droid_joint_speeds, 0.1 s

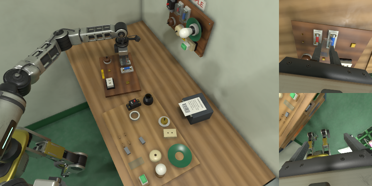R joints 149 45 -117 106 -48 97 -126, 352 -196 331, 0 0 -100, 0 -100 0, 110. L joints 64 77 -59 67 -97 94 0, 408 584 82, 0 -1 -100, 20 -98 1, 25. Torso joints 349. Base. Camera 576 -224 933, -6 57 -82, 100 9 -1

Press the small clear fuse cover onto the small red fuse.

[0.00, 0.00, 0.00, 0.01, 0.00, -0.01, 0.01, 0.00, 0.33, -0.09, -0.48, -0.50, 0.09, -0.17, -0.07, 1.00, 0.003, 0.000, 0.000, 0.00]
